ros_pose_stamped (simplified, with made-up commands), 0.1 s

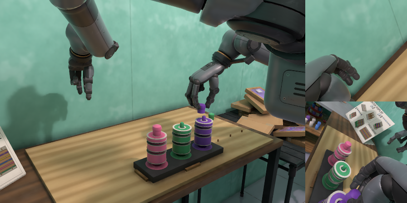R 421 -85 181, 2 0 -100, 47 88 1, 17, tips 17 30 123, 25 64 124, 6 65 124, -13 42 57. L 695 175 210, 0 0 -100, -96 26 0, 60, tips 17 -9 123, 27 -85 124, 6 -85 125, -13 -40 66. Camera -78 562 447, 72 -63 -31, -66 -75 0
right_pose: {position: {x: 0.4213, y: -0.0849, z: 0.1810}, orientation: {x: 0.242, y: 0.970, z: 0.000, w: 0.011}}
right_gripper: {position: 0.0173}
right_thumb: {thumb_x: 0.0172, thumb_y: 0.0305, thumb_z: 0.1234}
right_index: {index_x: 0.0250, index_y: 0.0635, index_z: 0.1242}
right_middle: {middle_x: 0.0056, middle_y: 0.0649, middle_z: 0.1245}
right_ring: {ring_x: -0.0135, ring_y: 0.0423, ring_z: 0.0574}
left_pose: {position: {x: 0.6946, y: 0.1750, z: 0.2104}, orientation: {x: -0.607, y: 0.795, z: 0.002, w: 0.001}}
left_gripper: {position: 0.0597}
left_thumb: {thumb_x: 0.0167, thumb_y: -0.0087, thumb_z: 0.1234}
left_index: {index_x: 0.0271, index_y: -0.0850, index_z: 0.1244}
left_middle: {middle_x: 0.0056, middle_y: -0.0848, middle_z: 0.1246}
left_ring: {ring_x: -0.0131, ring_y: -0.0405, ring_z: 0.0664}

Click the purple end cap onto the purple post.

right_pose: {position: {x: 0.4115, y: -0.0895, z: 0.1759}, orientation: {x: 0.243, y: 0.970, z: 0.000, w: 0.014}}
right_gripper: {position: 0.0014}
right_thumb: {thumb_x: 0.0222, thumb_y: 0.0677, thumb_z: 0.1051}
right_index: {index_x: 0.0231, index_y: 0.0449, index_z: 0.1173}
right_middle: {middle_x: 0.0056, middle_y: 0.0452, middle_z: 0.1147}
right_ring: {ring_x: -0.0135, ring_y: 0.0433, ring_z: 0.0568}
left_pose: {position: {x: 0.6947, y: 0.1747, z: 0.2108}, orientation: {x: -0.607, y: 0.795, z: 0.002, w: 0.001}}
left_gripper: {position: 0.0599}
left_thumb: {thumb_x: 0.0169, thumb_y: -0.0087, thumb_z: 0.1235}
left_index: {index_x: 0.0270, index_y: -0.0854, index_z: 0.1243}
left_middle: {middle_x: 0.0056, middle_y: -0.0850, middle_z: 0.1246}
left_ring: {ring_x: -0.0131, ring_y: -0.0404, ring_z: 0.0657}
